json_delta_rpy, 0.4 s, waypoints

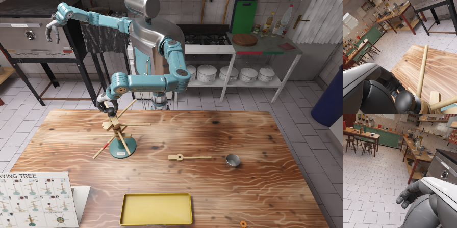R 557 -407 442, 39 20 -90, 45 -89 0, 56, tips 15 11 124, 21 82 125, 4 83 125. L 529 333 338, 0 0 -100, -63 77 0, 36, tips 15 -18 124, 21 -72 126, 4 -68 126. Base. Camera 690 1017 979, -44 -53 -73, -78 63 0

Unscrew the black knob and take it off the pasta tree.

{"right": {"position": {"x": -0.1, "y": 0.1, "z": 0.1}, "grip": 0.59, "thumb": {"thumb_x": 0.2, "thumb_y": -0.2, "thumb_z": 0.0}, "index": {"index_x": 0.0, "index_y": 0.1, "index_z": 0.0}, "middle": {"middle_x": 0.0, "middle_y": 0.9, "middle_z": 0.1}}, "left": {"position": {"x": -0.1, "y": 0.5, "z": -2.3}, "rotation": {"roll": 0.0, "pitch": 0.1, "yaw": 6.0}, "grip": 0.18, "thumb": {"thumb_x": 2.3, "thumb_y": -28.2, "thumb_z": -7.2}, "index": {"index_x": -1.3, "index_y": 21.5, "index_z": -5.4}, "middle": {"middle_x": 0.9, "middle_y": 10.1, "middle_z": -3.8}}, "base": {"forward": 0.0, "left": -0.1, "turn_left": 0.0}}
